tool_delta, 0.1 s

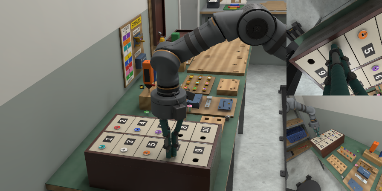R 44 604 905, 0 100 -1, -100 0 10, 5. Base. Camera 755, -3 41 91, 100 6 0

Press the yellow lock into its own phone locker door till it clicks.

R500500514501500500502
